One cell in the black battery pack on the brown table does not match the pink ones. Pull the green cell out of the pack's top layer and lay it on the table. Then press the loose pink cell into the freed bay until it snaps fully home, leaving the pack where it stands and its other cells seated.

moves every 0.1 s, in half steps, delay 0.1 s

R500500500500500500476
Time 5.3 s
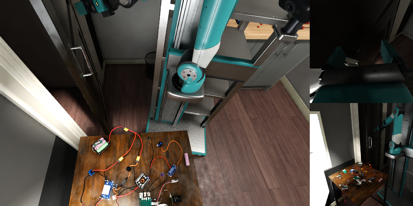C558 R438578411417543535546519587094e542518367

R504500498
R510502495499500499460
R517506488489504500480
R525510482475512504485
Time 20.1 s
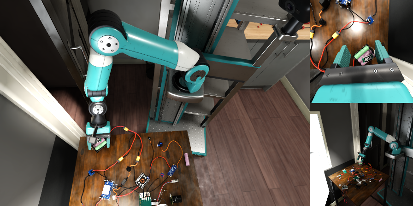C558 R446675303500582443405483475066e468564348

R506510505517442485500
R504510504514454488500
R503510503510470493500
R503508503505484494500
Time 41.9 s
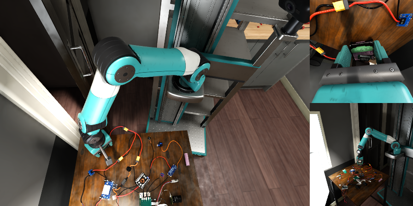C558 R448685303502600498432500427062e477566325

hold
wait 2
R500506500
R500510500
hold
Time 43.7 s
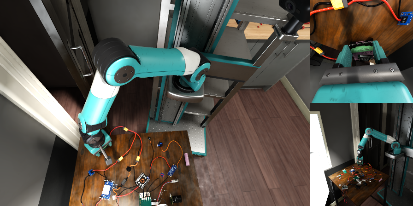C558 R448686304501600499432500427057e477567324

hold
R503522500497500497500
R503516500499500499500
R504512498
R504508498
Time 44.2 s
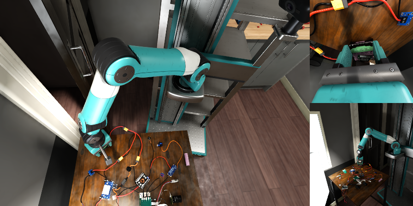C558 R448686304501600498431500427057e477567325

R503506500499500499500
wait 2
R500504500
R500500500500500500510
R500496500500500500503
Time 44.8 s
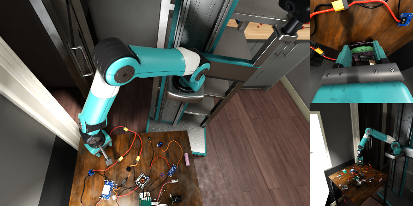C558 R448686304502600498431500427057e477566325

R500492500
R500490500497502500500
R501490499496506502500
R501490499493510502500
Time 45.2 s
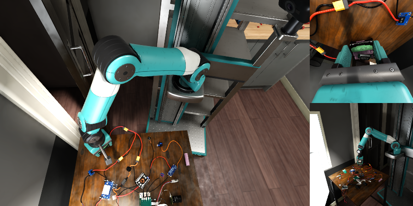C558 R448684304502600497431499428060e477565325

R500490497487516502490
R497488497483522503500
R497488497480528503490
R497490494479530505500
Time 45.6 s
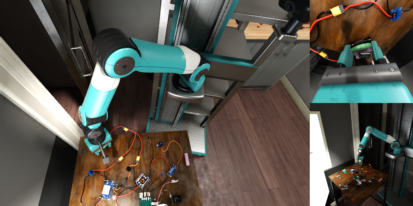C558 R448681303498599486420490441040e477562329

R498492496478532506490
R498492496478532506500
R497490497476532505495
R497492497476532505500
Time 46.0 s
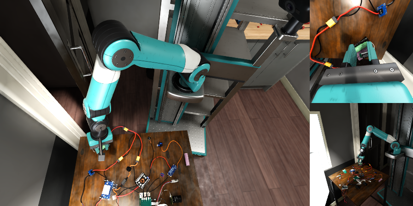C558 R447679302489595472410478463025e476560333

R497494497476532505497
R497496497478532506500
R499496499478532506500
R499496499476532505500
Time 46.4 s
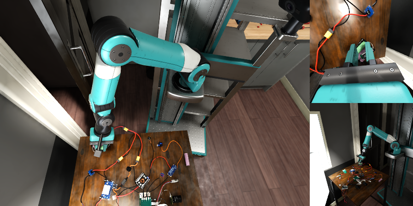C558 R447678302478589461405471487022e476559335

R499498499476530505500
R497500500478532506500
R499500501478532506497
R499500501476532505500
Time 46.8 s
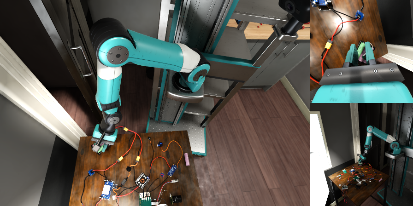C558 R446678301464581453407467515022e474561336

R497502500476532505500
R499502499478532506500
R500504500478532506500
R500504503479530505500
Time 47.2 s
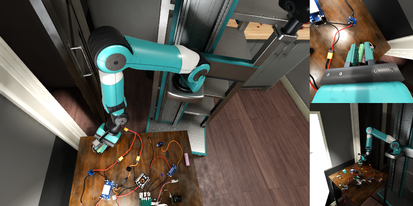C558 R446678301449571451415468541019e472565334

R499506501479528505500
R500506500482524505500
R500508500486520503500
R500506500492514503500
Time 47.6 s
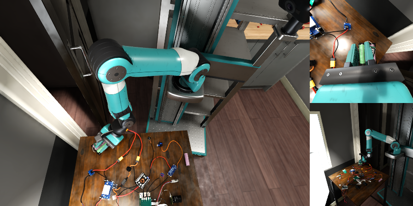C558 R446679302438562452426473561019e472571329

R499508501496508502500
R499504501497504500500
hold
hold
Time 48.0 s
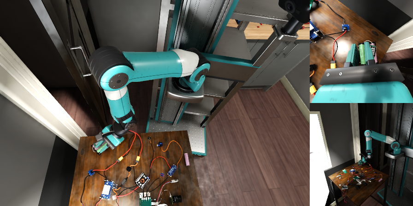C558 R445680302435560453430474566019e473573325

hold
R503506500
R503514500
R500516500
R497514503501500501500
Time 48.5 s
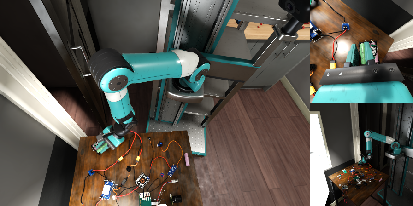C558 R446682302435560453429474566019e473574325

R497510503
R499508501
hold
hold
R500504500501500499500
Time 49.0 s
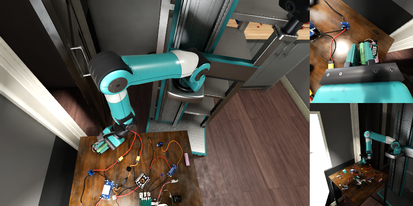C558 R445683302434559454430473566019e472576324

R500500500503500500497
R501502499504500501500
R501504499504500504500
R500510500
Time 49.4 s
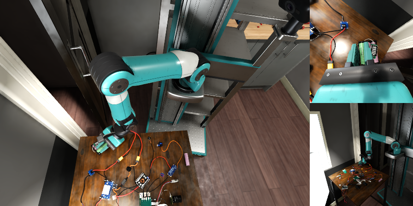C558 R445683302433559455430471565016e474576321

R499516501
R497524503
R499530504
hold
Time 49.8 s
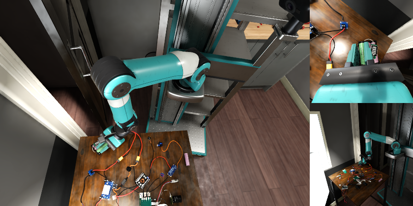C558 R445684302431557455431468565017e474578321

R500530503
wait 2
R499530501
R497530500
hold
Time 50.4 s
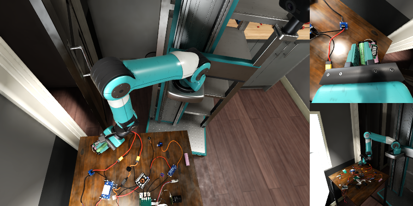C558 R445684302431556454431468565017e474578321

hold
R497530500501500493490
hold
hold
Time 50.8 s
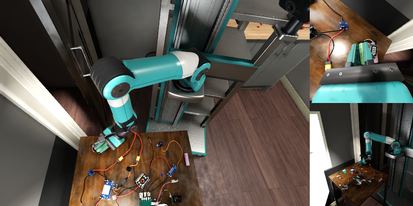C558 R445684302431556454431468565015e473578321

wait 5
R503532500
R504532501
hold
hold
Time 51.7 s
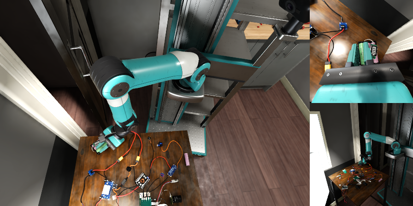C558 R445684303431555454431468565014e473578322

R503526503
R503522503
R501518501504502493500
R501514501505502494500
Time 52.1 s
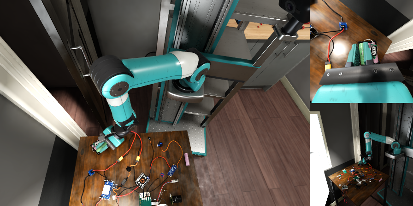C558 R445684303431556455431468565014e473578321

R501510501
R501506501503500497500
R501504501
hold
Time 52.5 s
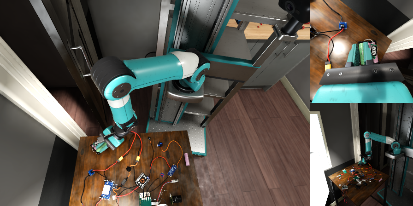C558 R445684303431558456431468565014e474577320

hold
R501502501
R501500501
hold
R500500500
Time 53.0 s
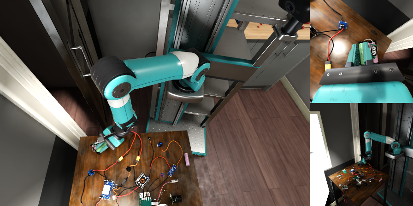C558 R445683303432558456431468565014e474577320

hold
hold
R500500500500500500510
R500500500500500500505
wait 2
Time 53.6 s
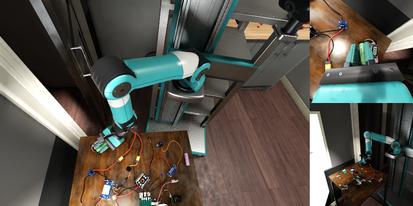C558 R445683303432559456431468565019e474576320

R501496499
R503488497499500499500
R503482500496500496500
R500480503494500492500
R496480504490500488500
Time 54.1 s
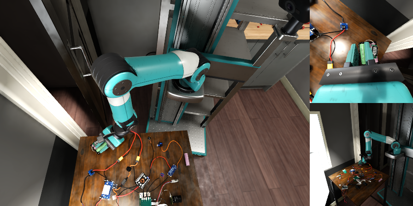C558 R445681303433559455430471565019e474573324

R492484509487500485500
R488490513483500484537
R486498515483498484500
R485506513484498485500
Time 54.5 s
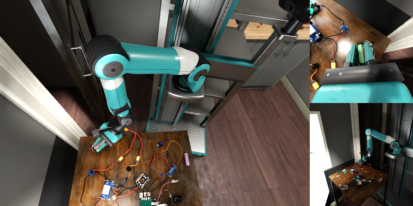C558 R444678304438561450428483568024e469571335

R488512510487500485500
R492514506490500490500
R497514503
R501512501
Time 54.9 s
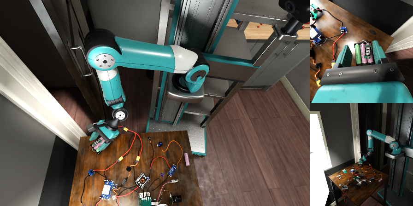C558 R441680307445562444427497568056e463576345

hold
R500502500
hold
hold
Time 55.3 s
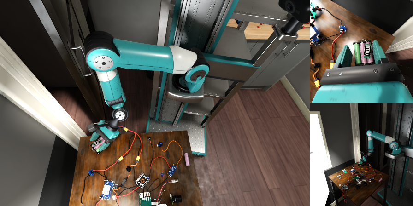C558 R441681307445561444427497568056e463577346

R500504500
R500508500501500499500
R499510501
R500508500
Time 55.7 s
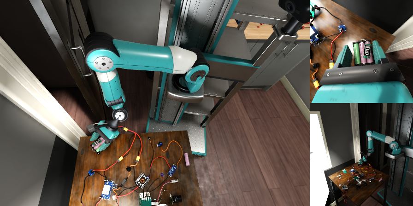C558 R441683307445562444427497568056e462578345

R500506500
hold
hold
R501500501500500500482
